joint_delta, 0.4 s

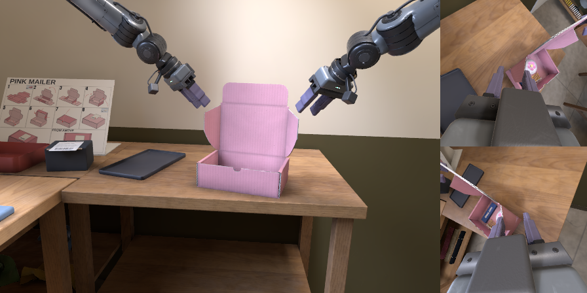R joints 38 58 -104 116 8 -25 63, 319 -113 1021, 41 55 -73, 65 -74 -19, 42. L joints 4 66 -57 113 -14 -9 53, 331 201 1020, 37 -58 -73, -71 -68 19, 42. Torso joints 705. Base. Camera -635 -127 1130, 94 26 -24, 27 -96 2

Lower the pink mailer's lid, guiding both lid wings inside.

R553472450316469873320500 L625432439267349837219500 B500500500
